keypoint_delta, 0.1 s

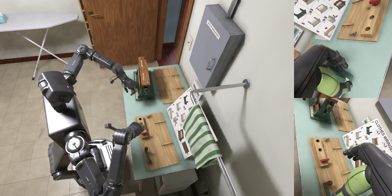R -50 920 401, 1 100 0, 50 -1 87, 96, tips 15 -12 123, 21 106 124, 4 106 125, -13 107 122, -28 104 102. L -108 1077 822, -1 100 0, -88 -1 47, 28, tips 15 -25 124, 23 -68 125, 6 -68 125, -10 -40 66, -21 -39 60. Base. Camera 1212, 2 81 58, 100 -3 0

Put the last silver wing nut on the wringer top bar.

R500500500 L546513458503501506503500490t501500500i500500500m500500500r500500500l501500499 B500500500
